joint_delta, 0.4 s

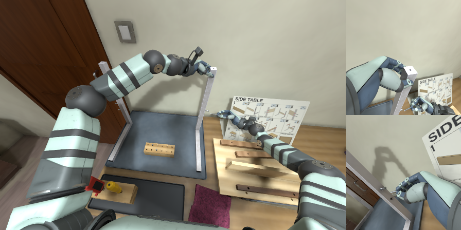R joints 70 50 72 61 -35 -41 3, 614 -218 195, -4 100 -5, 100 4 -3, 0, tips 13 34 103, 20 43 105, 5 43 104, -9 36 47. L joints 106 16 95 73 37 0 -5, 624 -116 446, -2 -88 -47, -100 2 -1, 19, tips 12 -22 104, 20 -54 105, 4 -54 105, -8 -36 47. Torso joints 708. Base. Head 6 48. Camera 134 6 700, 67 7 -74, 10 -100 0

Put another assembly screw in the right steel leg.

R489454515449555457583500t500505498i499497499m500498499r500500500 L499500500500500500500485t508452469i495528485m500523488r500500500 B500500500
